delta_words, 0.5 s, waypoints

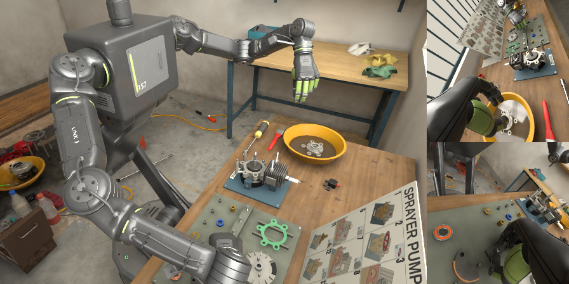R -1 640 355, -1 100 7, -1 -7 100, 8, tips 17 31 106, 18 63 108, 6 44 74, -10 40 66, -22 39 59. L 281 443 850, 1 100 -1, 0 1 100, 26, tips 15 -26 124, 23 -67 125, 6 -67 125, -10 -40 66, -21 -39 60. Base. Camera 1476, -1 60 80, 100 2 0

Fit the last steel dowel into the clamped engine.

R left 1 down 5 tipaway 0 open 1t500499500i500500500m500500500r500500500l500500500 L right 0 open 1t500501501i500500500m500499500r500500499l500500500 B500500500
